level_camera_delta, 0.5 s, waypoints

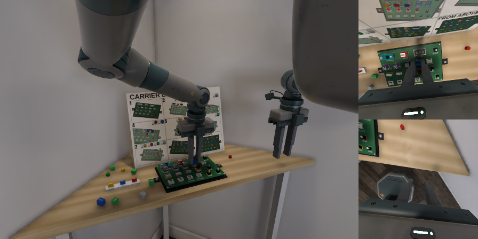R 371 352 644, 0 100 0, 93 0 36, 40. L 58 405 693, -1 100 5, 93 -1 36, 19. Base. Camera 449, 0 32 95, 100 0 0

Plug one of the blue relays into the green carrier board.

R500500501500500500500 L502509499499500500481 B500500500
